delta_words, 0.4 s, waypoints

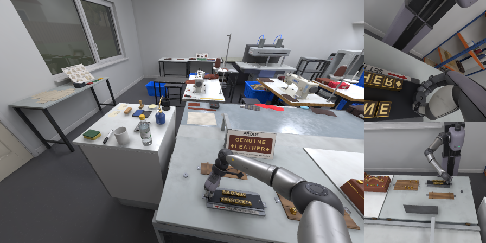R 138 632 311, 1 100 0, -70 1 -71, 18, tips 12 23 104, 20 52 105, 5 54 105, -9 36 47. Base. Camera 670, 0 57 82, 100 0 0

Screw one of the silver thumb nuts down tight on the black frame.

R right 1 near 1 cw 56 close 15t501514496i499494498m500493497r500499500 B500500500
